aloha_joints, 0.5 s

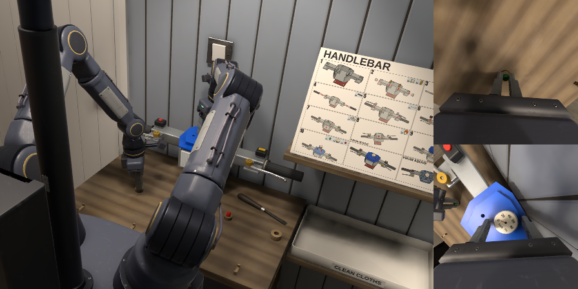R joints -15 63 10 47 -21 69 -34, 650 -3 205, 11 18 -98, 86 -51 0, 70. L joints 2 51 2 102 -36 29 -30, 479 163 26, 5 -9 -99, -87 -50 0, 13. Torso joints 560. Base. Camera -472 -458 850, 81 31 -50, 40 -91 9
[0.030, 0.890, 0.030, 1.777, -0.624, 0.499, -0.518, 0.12, -0.256, 1.094, 0.172, 0.822, -0.371, 1.204, -0.599, 0.64, 0.560, 0.000, 0.000, 0.000]

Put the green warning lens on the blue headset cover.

[-0.011, 0.765, 0.077, 1.760, -0.547, 0.649, -0.489, 0.00, -0.250, 0.951, 0.154, 1.002, -0.368, 1.181, -0.533, 0.29, 0.560, 0.000, 0.000, 0.000]
